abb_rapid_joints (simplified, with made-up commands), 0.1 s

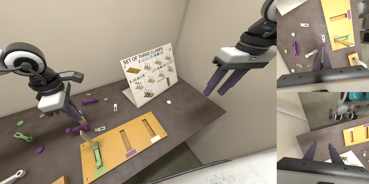R joints 113 80 -88 120 -74 109 -129, 339 -370 1068, 0 0 -100, 15 99 0, 50. L joints 119 43 -117 115 -73 76 -18, 406 186 976, 0 0 -100, -99 -14 0, 6. Torso joints 369. Base. Camera 149 -18 1339, 68 -16 -72, -22 -97 0
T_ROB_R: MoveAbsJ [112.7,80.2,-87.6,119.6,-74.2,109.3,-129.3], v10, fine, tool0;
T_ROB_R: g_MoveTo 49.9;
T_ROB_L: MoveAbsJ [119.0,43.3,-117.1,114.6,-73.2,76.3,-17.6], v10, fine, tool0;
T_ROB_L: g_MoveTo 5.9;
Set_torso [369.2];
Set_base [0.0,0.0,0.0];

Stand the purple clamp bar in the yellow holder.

T_ROB_R: MoveAbsJ [112.6,80.3,-87.7,119.6,-74.2,109.2,-129.4], v10, fine, tool0;
T_ROB_L: MoveAbsJ [120.0,36.8,-117.8,110.2,-70.3,74.2,0.8], v300, fine, tool0;
T_ROB_L: g_MoveTo 0.4;
